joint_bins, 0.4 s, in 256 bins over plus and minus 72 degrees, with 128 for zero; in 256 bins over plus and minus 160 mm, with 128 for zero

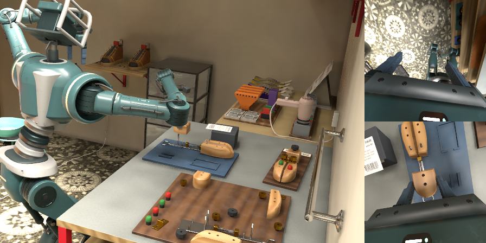R joints 81 46 -73 108 -115 115 118, 476 -269 130, 18 -38 -91, -90 -44 0, 57. L joints 0 127 32 118 -43 96 -139, 301 289 316, 0 0 -100, 0 -100 0, 110. Torso joints 312. Base. Camera -756 -1481 728, 68 66 -32, 72 -69 7

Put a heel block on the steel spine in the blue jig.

133 124 120 124 131 124 133 108 128 128 128 127 128 129 128 255 126 128 128 128
